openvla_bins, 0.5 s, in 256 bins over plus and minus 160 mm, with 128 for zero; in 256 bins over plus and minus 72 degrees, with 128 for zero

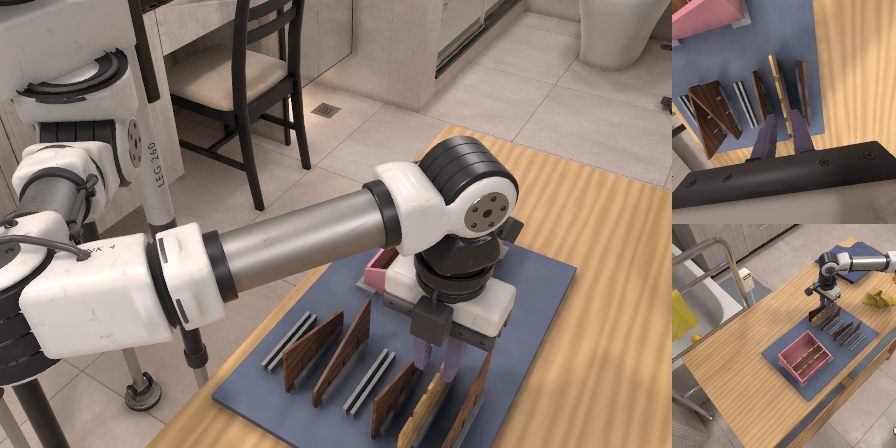R 104 141 655, 0 76 65, 85 34 -41, 20. Camera 640, 0 -76 -64

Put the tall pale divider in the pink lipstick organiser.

128 134 132 128 128 128 46
